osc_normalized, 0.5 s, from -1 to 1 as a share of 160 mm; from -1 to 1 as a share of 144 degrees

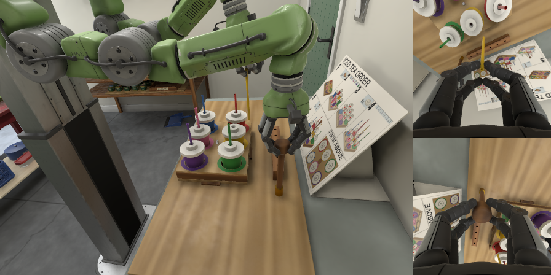R 628 -133 182, 0 0 -100, -99 -17 0, 16, tips 19 -16 146, 18 15 147, -18 17 146, -18 -18 147. L 549 55 310, 24 -12 -96, 47 88 1, 3, tips 18 9 147, 18 -10 147, -18 -5 147, -18 8 147. Base. Camera 579 -597 524, -23 80 -55, 97 20 -12

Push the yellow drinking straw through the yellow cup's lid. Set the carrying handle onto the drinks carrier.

[0.000, 0.000, 0.000, 0.000, 0.000, 0.000, 0.99, 0.000, 0.000, 0.000, 0.000, 0.000, 0.000, 0.000, 0.000, 0.000, 0.000, 0.000, 0.000, -0.235, -0.104, 0.006, 0.000, 0.000, 0.000, 1.00, 0.000, 0.000, 0.000, 0.000, 0.000, 0.000, 0.000, 0.000, 0.000, 0.000, 0.000, 0.000, 0.000, 0.000, 0.000]
